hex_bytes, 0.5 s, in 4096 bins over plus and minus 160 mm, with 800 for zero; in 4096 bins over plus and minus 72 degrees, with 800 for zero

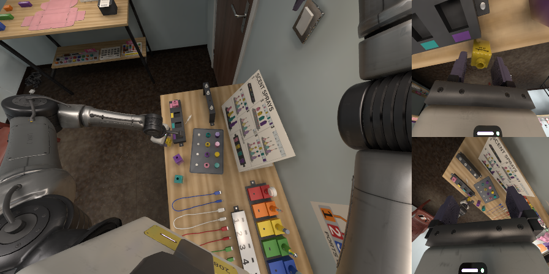R 154 160 402, 0 97 24, 91 10 -40, 94. L -215 682 251, 1 100 0, -25 0 -97, 50. Base. Head 24 69. Camera 751, 0 93 36, 100 0 0

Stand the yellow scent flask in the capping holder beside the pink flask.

8008008008008008000007F77FE8F9800800800E53800800800800800
